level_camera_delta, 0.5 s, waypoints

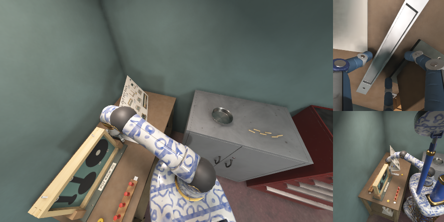R -360 791 385, 0 100 0, -30 0 -95, 74, tips 0 -45 146, 38 22 147, -39 23 146. Base. Camera 835, 0 78 63, 100 0 0

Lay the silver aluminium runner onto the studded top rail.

R501530503500499500489t500507500i495497500m504498500 B500500500
